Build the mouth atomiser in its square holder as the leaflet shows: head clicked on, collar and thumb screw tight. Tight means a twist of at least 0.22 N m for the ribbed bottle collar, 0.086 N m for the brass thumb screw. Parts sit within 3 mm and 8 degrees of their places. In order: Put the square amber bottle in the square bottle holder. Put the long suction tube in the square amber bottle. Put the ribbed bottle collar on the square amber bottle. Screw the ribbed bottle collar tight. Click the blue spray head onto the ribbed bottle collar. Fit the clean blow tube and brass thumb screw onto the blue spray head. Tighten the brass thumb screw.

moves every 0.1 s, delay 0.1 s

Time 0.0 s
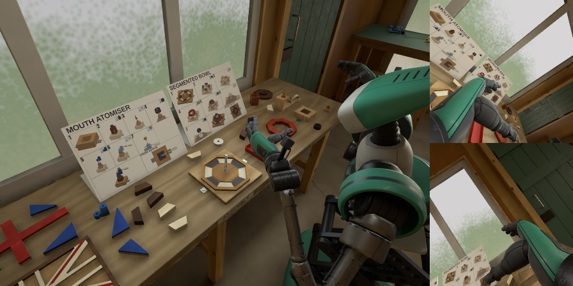C539 R652623537400507498495462592096t515488623i521606624m504606625r487607622l472604602e671702483 L546618419548499587587500452096t515512623i521394624m504394625r487393622l472396602e567679309

hold
R501496499e505497496 L501495499
R502488499500500501500e511489490 L502487499500500501500e502488500
R503480499e515481486 L503478499e505480500
R502478499e515477484 L502477499e507476500
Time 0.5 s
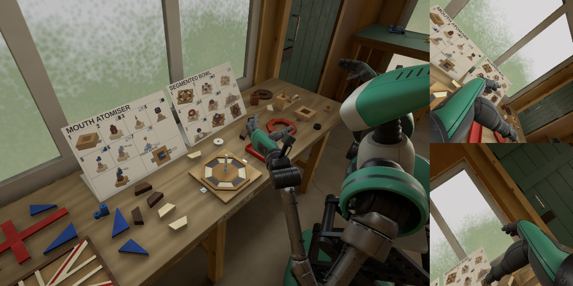C539 R652619537400506498496462592096t515488623i521606624m504606625r487607622l472604602e674700481 L547614419549500587587500451096t515512623i521394624m504394625r487393622l472396602e567677309

R500483500e514479484 L499483500e508480500
R497492501500500499500e512488487 L497494501500500499500e506489500
Re509496492 L497501502
R498501501 L498502501
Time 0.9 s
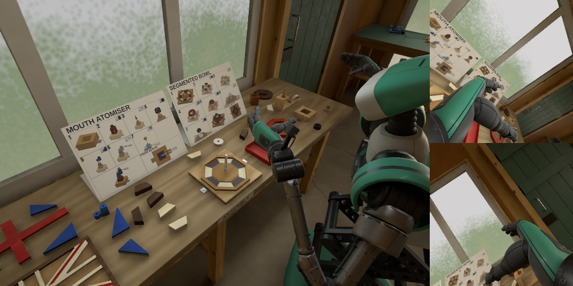C539 R653614537400507498495462592096t515488623i521606624m504606625r487607622l472604602e680692475 L547609419549499587587500451096t515512623i521394624m504394625r487393622l472396602e570669309

hold
hold
hold
B500498499
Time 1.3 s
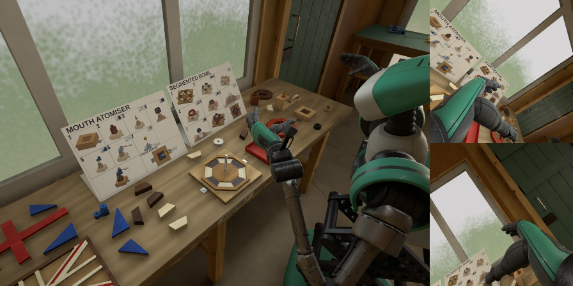C539 R652614537400507498495462592096t515488623i521606624m504606625r487607622l472604602e681692474 L546609419549499587587500451096t515512623i521394624m504394625r487393622l472396602e570670309

B499493497
B499486494
B498479490
B497471487
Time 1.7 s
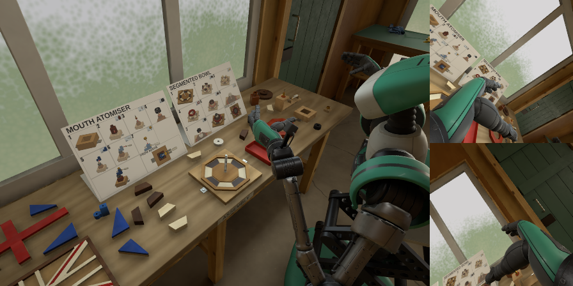C539 R656613540400507499496462592096t515488623i521606624m504606625r487607622l472604602e683692477 L548609423550499587587500450096t515512623i521394624m504394625r487393622l472396602e571670312

B496465484
B496459482
B495454479
B494449477
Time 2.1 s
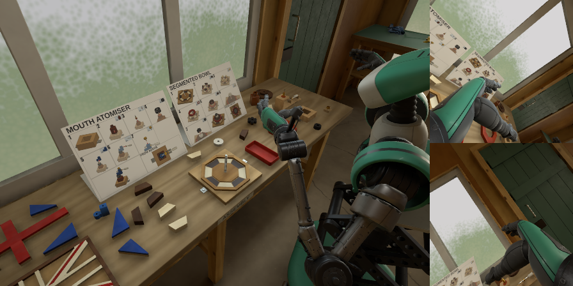C539 R671614553400507504501462593096t515488623i521606624m504606625r487607622l472604602e694692487 L558609441554499584584500446096t515512623i521394624m504394625r487393622l472396602e575669328

B494445475
B494442473
B493440472
B493438472
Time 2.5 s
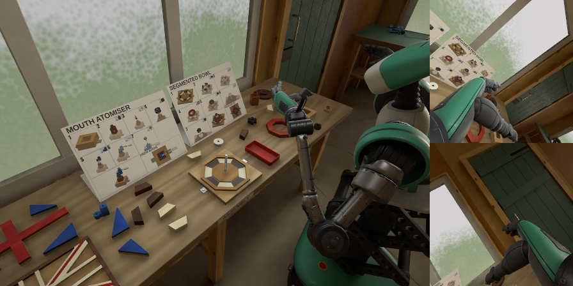C539 R696614571401507511508462592096t515488623i521606624m504606625r487607622l472604602e714692503 L575609468560499580580500440096t515512623i521394624m504394625r487393622l472396602e583669352

B493437472
B493438472
B493439472
L500500499 B493441473
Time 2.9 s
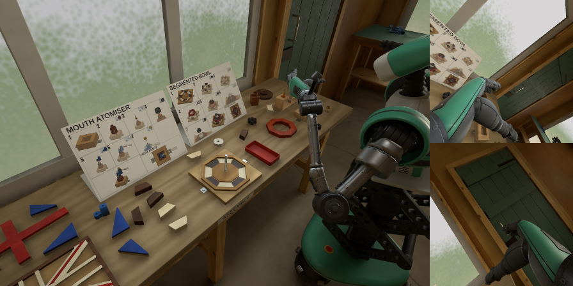C539 R726614588402507519515462591096t515488623i521606624m504606625r487607622l472604602e737692519 L597609496566499575575500434096t515512623i521394624m504394625r487393622l472396602e595669380

B494445475
B494449477
B495453479
B496458481
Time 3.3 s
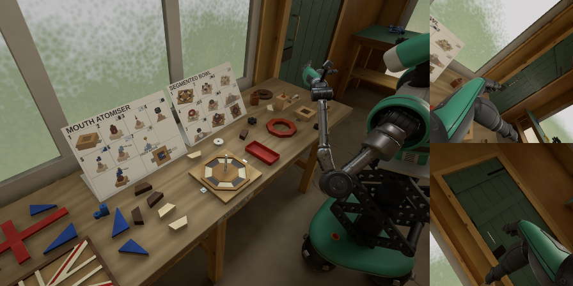C539 R752614601404507526522462590096t515488623i521606624m504606625r487607622l472604602e759692532 L617609518571499570570500429096t515512623i521394624m504394625r487393622l472396602e607670404

B497464483
B497470486
B497477490
B498485493
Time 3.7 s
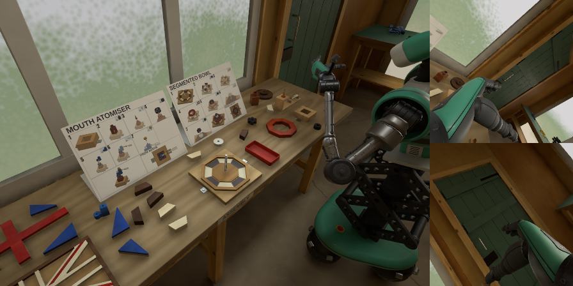C539 R770614609405507530526462589096t515488623i521606624m504606625r487607622l472604602e775692540 L631609532575499567567500425096t515512623i521394624m504394625r487393622l472396602e616670419

B499492496
hold
hold
hold
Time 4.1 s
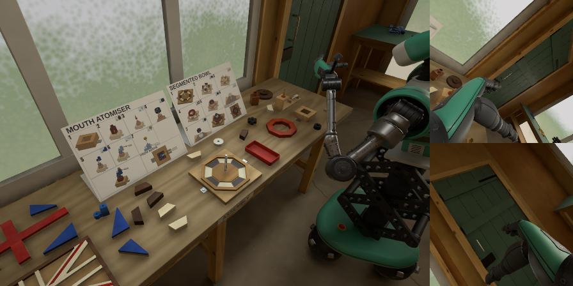C539 R773614610405507531527462589096t515488623i521606624m504606625r487607622l472604602e779692542 L634609535575499566566500425096t515512623i521394624m504394625r487393622l472396602e619670423

hold
hold
hold
Li501500500r500511501l500502501
Li502500500m501500500r500542494l502524507
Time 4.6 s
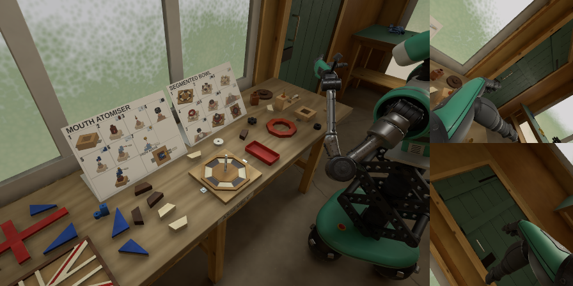C539 R773614610405507531527462589096t515488623i521606624m504606625r487607622l472604602e779692541 L634609535575499566566500425096t515512623i521394624m504394625r487393622l472396602e619670423

Lm502500500r502564467l506554496
Li502500500r503552448l507562468
Lr502525453l504539454
hold
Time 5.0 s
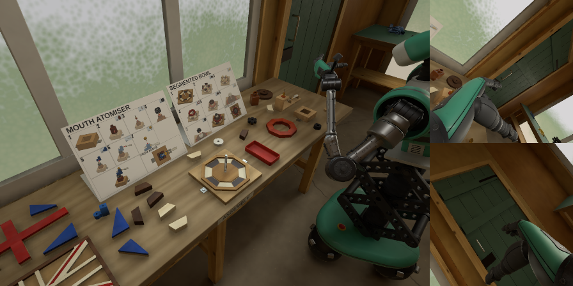C539 R773614610405507531527462589096t515488623i521606624m504606625r487607622l472604602e779692541 L634609534575499566566500425096t515512623i523395624m506394625r489456592l477449599e619670423

Ll500499483
Lr500499497
Lr500500498e498493493
Lr500499499l501500499e494482484
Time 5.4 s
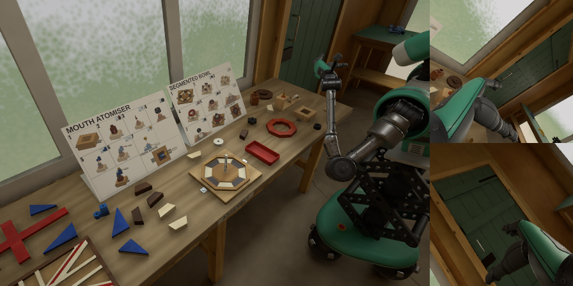C539 R773614610405507531527462589096t515488623i521606624m504606625r487607622l472604602e779692541 L634609534575499566566500425096t515512623i524395624m506394625r490460567l478461561e619670423

Ll501500499e492473478
Le493470477
Le494469479
L501499500e496473483
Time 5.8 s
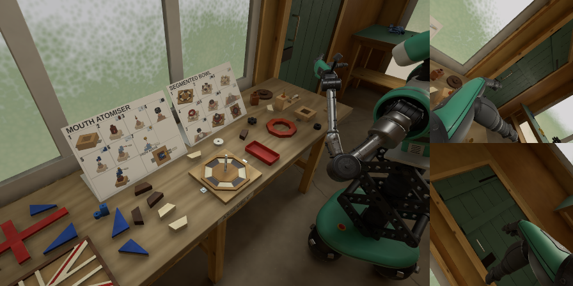C539 R773614610405507531527462589096t515488623i521606624m504606625r487607622l472604602e779692541 L634609534575499566566500425096t515512623i524395624m506394625r490460566l479461560e616660415

Le498484491
hold
hold
hold
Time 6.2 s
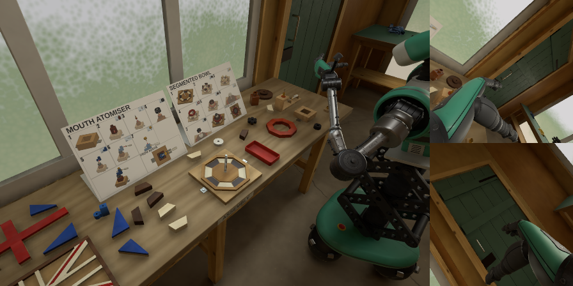C539 R773614610405507531527462589096t515488623i521606624m504606625r487607622l472604602e779692541 L634609534575499566566500425096t515512623i524395624m506394625r490460566l479461560e615653411

L494503503498498501500t500497501i500506501m500503500
L487506508495495502500t500491501i500512501m500509500
L481510512491493503500t500488501i500514501m500512500
L476513515489491504500t500489500i500512500m500512500
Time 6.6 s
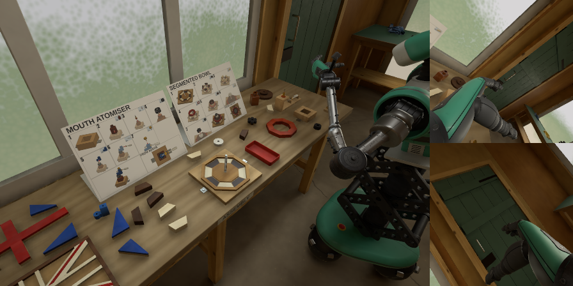C539 R773614610405507531527462589096t515488623i521606624m504606625r487607622l472604602e779692541 L630611537572504569569498428090t515506624i524404626m506400625r490460566l479461560e614650410

L472515517488489504500t500489500i500504500m500512500
L469516519487488504500t500494500i500504500m500505500
L468516520487487504500t500495500m500505500
L469517520486487505500t500491500i500505500r500500499l500500499
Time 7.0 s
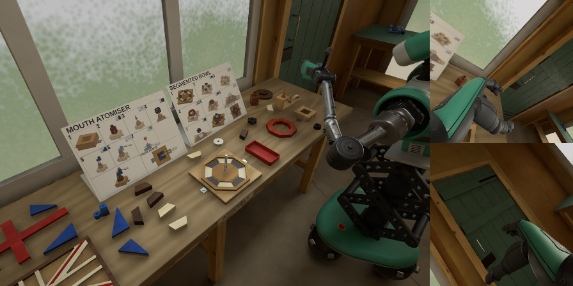C539 R773614610405507531527462589096t515488623i521606624m504606625r487607622l472604602e779692541 L618618544561521577579490440068t515495624i524412626m506412625r490460566l479461560e610641413

L470517520486487505500t500498500i500501500r500501500l500501500
L470516520486488505500
L470516520486488505500
L470517521486488505500r500499500
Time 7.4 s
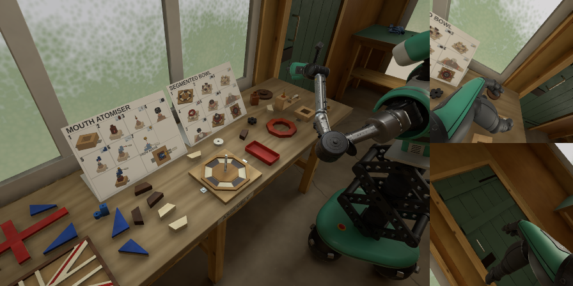C539 R773614610405507531527462589096t515488623i521606624m504606625r487607622l472604602e779692541 L604626553545540580589486457063t515491624i524414626m506414625r490460566l479461560e605646427

L470518521487487505500r500499500l500499500
L470519521487487505500
L470522521487488504500
L470525522486488504500
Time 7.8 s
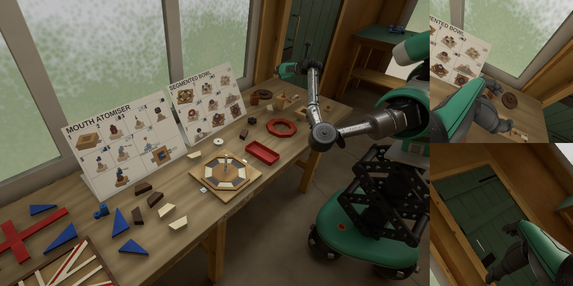C539 R773614610405507531527462589096t515488623i521606624m504606625r487607622l472604602e779692541 L591634561527557577596486476063t515492624i524414626m506414625r490460566l478461560e602646441

L471529522486488505500
L471532522486488505500
L471535522487488505500
L472537522487488505500
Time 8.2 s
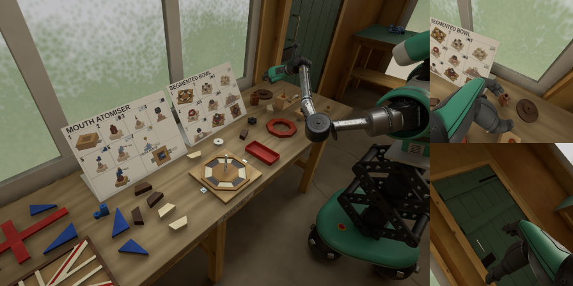C539 R773614610405507531527462589096t515488623i521606624m504606625r487607622l472604602e779692541 L577647569511573567599489495063t515492624i524414626m506414625r490460566l478461560e602646456

L474537520488489504500e507497534
L476535519489490504500
L479530516490491504500
L484526514492492503500
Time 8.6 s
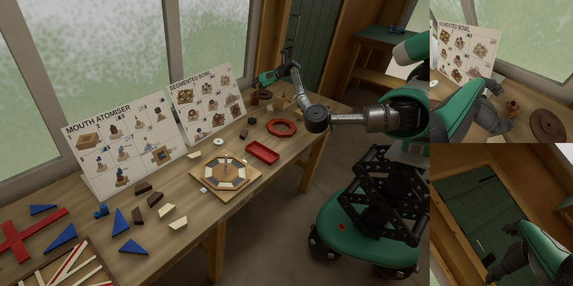C539 R773614610405507531527462589096t515488623i521606624m504606625r487607622l472604602e779692541 L565662577497584555599496511063t515492624i524414626m506414625r490460566l478461560e605645470

L488520510494494502500
L492515507496496502500
L496508504
hold
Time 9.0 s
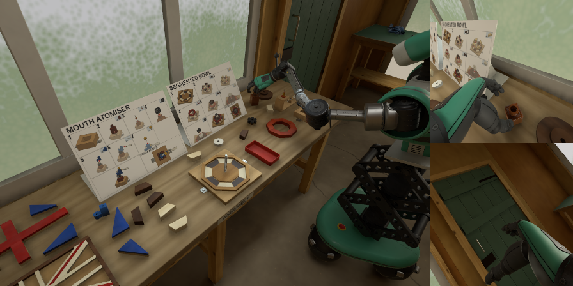C539 R773614610405507531527462589096t515488623i521606624m504606625r487607622l472604602e779692541 L560669580490588547598500519063t515492624i524414626m506414625r490460566l478461560e608644480

L501500500
hold
L501502500
L501507504500501500500
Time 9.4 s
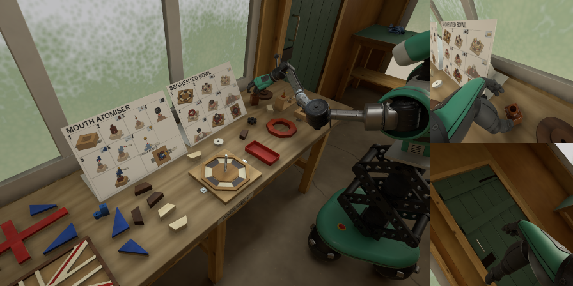C539 R773614610405507531527462589096t515488623i521606624m504606625r487607622l472604602e779692541 L560669581490587547598501519063t515492624i524414626m506414625r490460566l478461560e609644480

L501513508
L501518509500501500500
L501520509500501500500
L500520507
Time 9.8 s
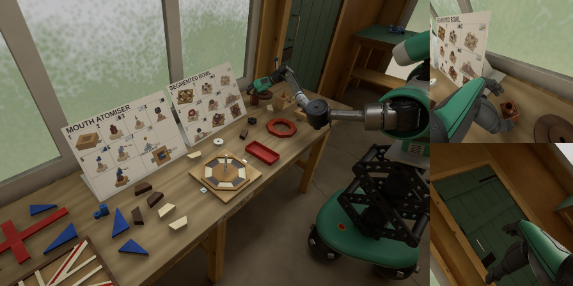C539 R773614610405507531527462589096t515488623i521606624m504606625r487607622l472604602e779692541 L560675584491588547598500518063t515492624i524414626m506414625r490460566l478461560e610646482

L500519506
L500516504
L500512503
L499506502
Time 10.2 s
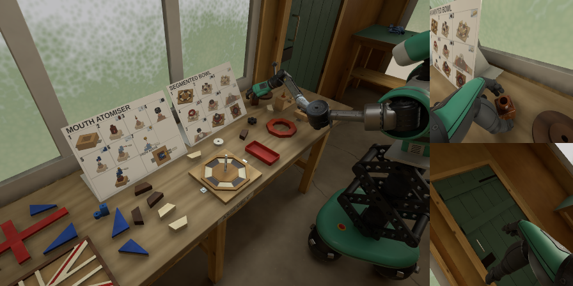C539 R773614610405507531527462589096t515488623i521606624m504606625r487607622l472604602e779692541 L560683586491588547598500517063t515492624i524414626m506414625r490460566l478461560e612648485

hold
hold
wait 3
Ri499500500m500493500r500499500
Ri497500500m500467494r500480501l501492504
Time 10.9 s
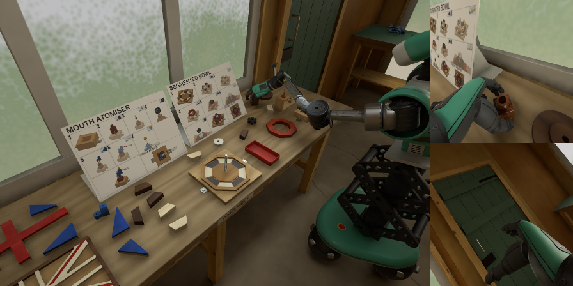C539 R773614610405507531527462589096t515488623i521606624m504606625r487607622l472604602e779692541 L560684586491588548598501517063t515492624i524414626m506414625r490460566l478461560e613648485

Ri495500500m501444473r501448487l503463506
Ri495500500m502448456r502437457l507439486
Rm501471460r502457447l506445457
Rr502485460l505472453
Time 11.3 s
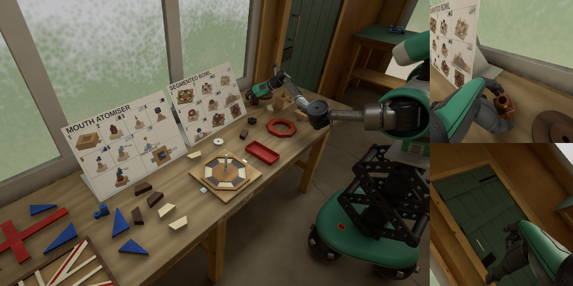C539 R773614610405507531527462589073t515488623i516605624m505547592r489545596l475553601e779692541 L560684586491588548598501517063t515492624i524414626m506414625r490460566l478461560e613648485

Rm501497492r501498486l501496471
Rm501499494r500500498l500501491
Rr500500498l500501497
Rr500500498l500500498
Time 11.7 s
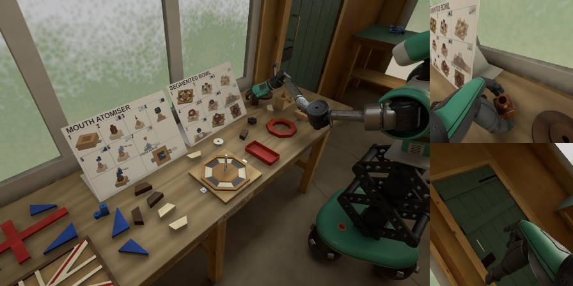C539 R773614610405507531527462589071t515488623i515605624m506543576r490540570l479539561e779692541 L560684586491588548598501517063t515492624i524414626m506414625r490460566l478461560e613648485

R494499499500499499500t500505502i500489502r500500497 Lt500495500i500504500m500505500
R484499498500497498500t500511502i500483502
R471499496500494496500t500511501i500484501 Lt500495500i500504500m500505500
R461499494500491494500t500512500i500489500 Lt500496500i500505500m500505500
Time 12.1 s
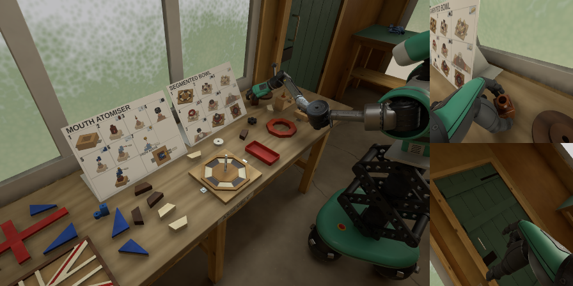C539 R769614609405508529523462589058t515495625i515592626m507543574r490540567l479539559e779692541 L560684586491588548598501517056t515489624i524417626m506418625r490460566l478461560e613648485

R453499493500490492500t500510500i500489500 Lt500496500i500505500m501505500
R448498493500489492500t500511500i500488500 Lt500496500i500505500m501505500
R445498492500489492500t500512500i500489500 Lt500496500i500505500m500505500
R445498492500488491500t500510500i500488500 Lt500496500i500506500m500505500
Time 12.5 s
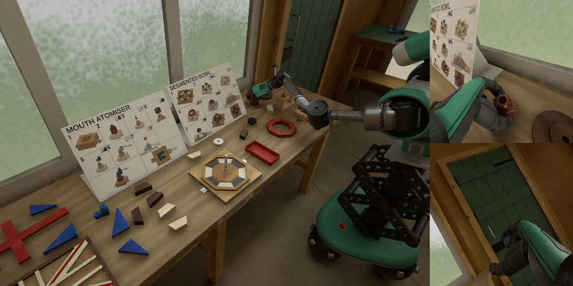C539 R749614606403519514506460591037t515508625i515578626m507543574r490540567l479539559e779691542 L560684586491588548598501517046t515484624i524423626m507424625r490460566l478461560e613648485

R445498492500488491500t500510500i500495500 Lt500496500i500506500m500505500
R445499493500489492500t500509500i500495500 Lt500501500i500506500m500501500
R444499494500489492500t500509500 Lt500496499i500503499m500502499
R444498494500489492500t500508498i501488497m500500499r500500499 Lt501486498i499505499m500506498r500500497l501500498
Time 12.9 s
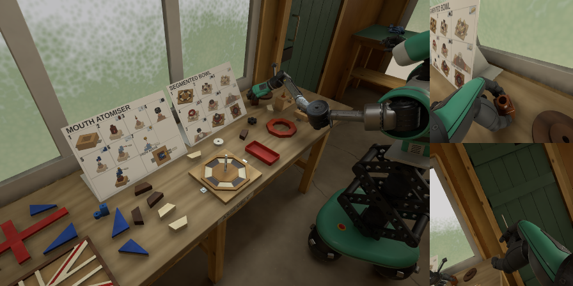C539 R726614602405531498485460591021t515520625i515570626m507543574r490540567l479539559e784688547 L560684586491588548598501518042t515484625i524428626m507427626r490460566l478461560e613648485

R444498493500488491500t500501500i500499500m500501500 L501494500t501477496i499508498m499509497
R444499493499489491500t500504499i500496499 L501484500t502477495i499510498m499510497r500500497l501500497e496492499
R444498494499489492500t501514497i502489497m500500498r500501498l500500498 L503472498500502500500t502477495i499512497m499512497r500500497l501500497e493488496
R444498494500489492500t500502500i500499500m500500501r500501500l501500500 L507462496500504500500r500500497e491488493
